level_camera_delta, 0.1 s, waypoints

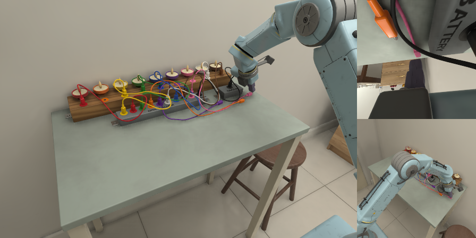R 300 419 778, 40 87 28, -57 0 82, 0. Base. Camera 1244, 1 60 80, 100 -2 0

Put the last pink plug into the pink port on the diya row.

R503510500500500500500 B500500500
